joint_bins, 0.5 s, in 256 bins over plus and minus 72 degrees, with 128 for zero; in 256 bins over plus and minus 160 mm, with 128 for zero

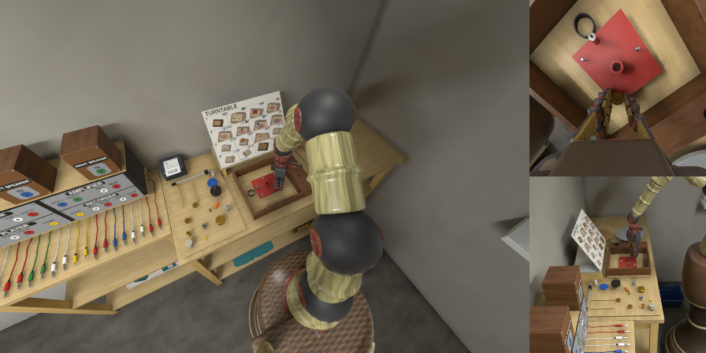R joints 16 15 36 96 0 32 -71, 531 -141 65, 0 0 -100, 82 -57 0, 25. Torso joints 277. Base. Camera 46 159 899, 54 -24 -80, -41 -91 0

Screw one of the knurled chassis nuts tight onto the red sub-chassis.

128 128 128 128 128 128 228 38 128 128 128 128
